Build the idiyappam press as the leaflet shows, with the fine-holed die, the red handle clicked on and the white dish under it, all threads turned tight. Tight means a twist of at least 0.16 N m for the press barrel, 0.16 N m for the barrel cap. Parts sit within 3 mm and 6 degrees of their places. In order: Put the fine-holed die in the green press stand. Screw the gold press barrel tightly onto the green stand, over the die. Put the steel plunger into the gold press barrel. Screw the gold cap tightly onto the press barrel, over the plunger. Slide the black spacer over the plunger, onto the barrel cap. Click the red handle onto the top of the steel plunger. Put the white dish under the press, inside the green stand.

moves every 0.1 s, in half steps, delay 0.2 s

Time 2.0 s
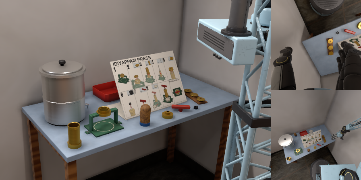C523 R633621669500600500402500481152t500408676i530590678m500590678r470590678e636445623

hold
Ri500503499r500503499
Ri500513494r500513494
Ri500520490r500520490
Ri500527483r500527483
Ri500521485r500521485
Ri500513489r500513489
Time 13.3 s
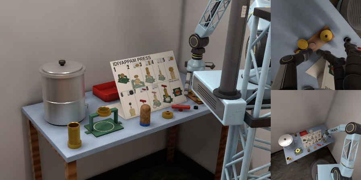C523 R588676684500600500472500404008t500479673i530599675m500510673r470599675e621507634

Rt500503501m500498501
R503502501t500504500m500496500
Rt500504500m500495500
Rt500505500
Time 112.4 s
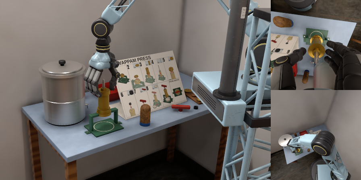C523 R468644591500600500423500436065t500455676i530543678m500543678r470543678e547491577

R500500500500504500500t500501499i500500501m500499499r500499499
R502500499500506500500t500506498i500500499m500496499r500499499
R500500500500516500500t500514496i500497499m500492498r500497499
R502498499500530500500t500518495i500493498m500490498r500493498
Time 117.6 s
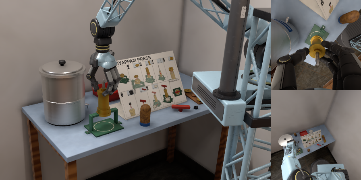C523 R467645591500600500590500457050t500466675i530525676m500540679r470526677e524502521

hold
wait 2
R502498499t500511497i500499500m500486497r500496499
Rt500503500i500499500m500497500r500499500
R500498500t500499500i500501500m500501500r500501500
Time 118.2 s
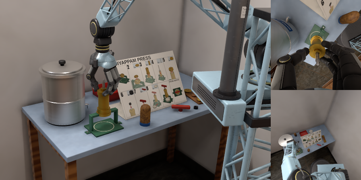C523 R467645591500600500591500458051t500466675i530526677m500540679r470526676e524502522

hold
Rt500499500i500502500m500501500r500501500
Rr500501500
Rt500496500i500504500m500503500r500504500
Rt500492499i500513500m500507499r500513500
Rt500491500i500515501m500507499r500517501
Ri500511501m500503499r500511501
Rm500499500
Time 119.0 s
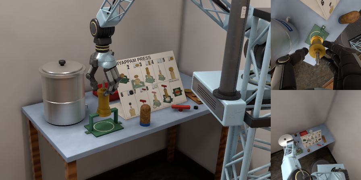C523 R467645591500600500591500458061t500461676i530532677m500545679r470532677e524502522

R502492499m500497499
R502468499500504500500m500497500
R502440499500510500500m500497500
R500420500500514500500m500497500
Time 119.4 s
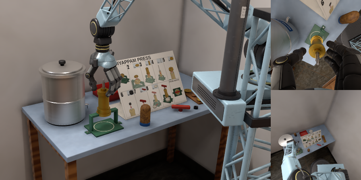C523 R467644591500600500591500458069t500455676i530542678m500547678r470543678e525501521

R502414499500514500500
R506424504500512500500m500498500
R516438508500512500500
R536458519500516500500
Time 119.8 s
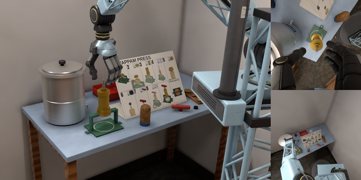C523 R468629591500600500587500450066t500455676i530542678m500544678r470543678e531494518

R560476529500518500500
R584496541499518498500e522478510
R598512548499516498500e517482519
R603526550500514500500e514484529
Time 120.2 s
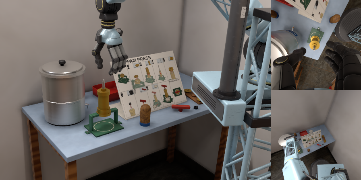C523 R475619595499600500581501441065t500455676i530542678m500543678r470543678e537488518

R605534549500512500500
R603540550499510498500
R601546549499508498500
R599554550
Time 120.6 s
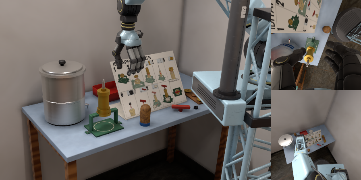C523 R496624605499600500574501433065t500455676i530542678m500543678r470543678e541484524

R598558548502502499500
R595560547
R595560547
R595560547
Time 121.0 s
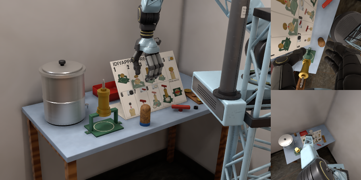C523 R518635616499600500571500430065t500455676i530542678m500543678r470543678e541484537

R595560547e499522585
R593558546e501524586
R592554544e501528586
R593552546e507528590
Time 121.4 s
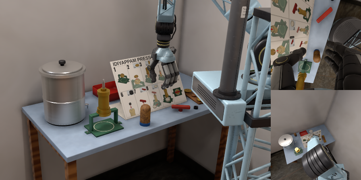C523 R535647625500600500571500430065t500455676i530542678m500543678r470543678e541487556

R594554543e519530596
R590554545
R589554541
R587556542
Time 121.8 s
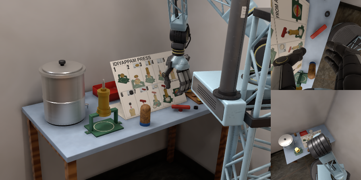C523 R558661636500600500571500430065t500455676i530542678m500543678r470543678e542494576

R586562540
R577560535
R566554529e536540576
R548542521e526534556
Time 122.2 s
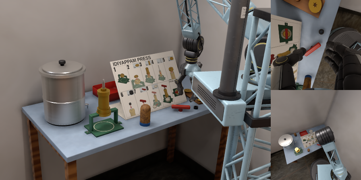C523 R576673646500600500571500430065t500455676i530542678m500543678r470543678e551501598

R535534516e522526543
R521520509e515514526
Re506506508
hold
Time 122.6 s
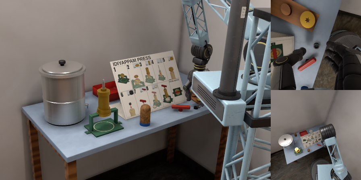C523 R587682650499600500571500430065t500455676i530542678m500543678r470543678e557509612

hold
R500500500t500501500m500499500
R500504500t500504500i500496500m500496500r500496500
R498508501499500498500t500508500i500493500m500492500r500493500
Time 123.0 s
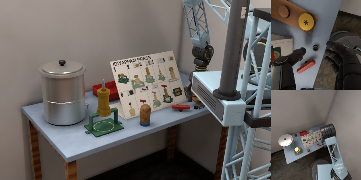C523 R588684651499600500571500430065t500455676i530542678m500543678r470543678e558510613

R498510501t500510500i500490500m500490500r500490500
R498510501t500512500i500489500m500489500r500489500
R500510500t500502500i500499500m500499500r500499500
R500512500t500507498i500497499m500496499r500497499
